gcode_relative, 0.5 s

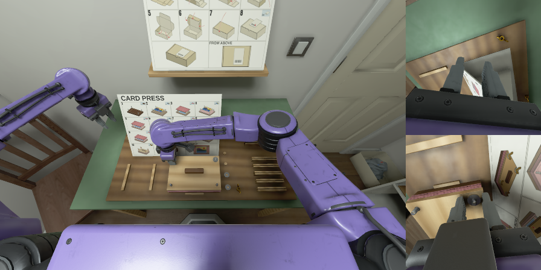R 397 131 79, 0 0 -100, 100 1 0, 32. L 520 404 181, 0 0 -100, 87 -50 0, 34. Base. Head 0 57. Camera 120 1 703, 54 0 -84, 0 -100 0

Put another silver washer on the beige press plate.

T1 G91 G1 X-20.4 Y-84.8 Z23.8 A0.0 B0.0 C0.0 S34.8
